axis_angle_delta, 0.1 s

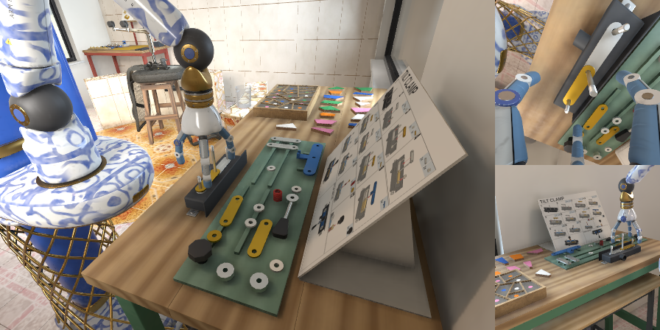R 406 93 933, -5 -1 -100, 100 1 -5, 126, tips 0 -70 147, 63 36 147, -62 36 147. Base. Camera 704 -356 1246, -34 79 -52, 93 36 -6

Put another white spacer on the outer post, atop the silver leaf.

position: 0.0 0.0 3.8; gripper: 11.2; thumb: 0.0 0.6 0.0; index: -0.9 -0.5 0.0; middle: 0.9 -0.6 0.0
base: 0.0 0.0 0.0
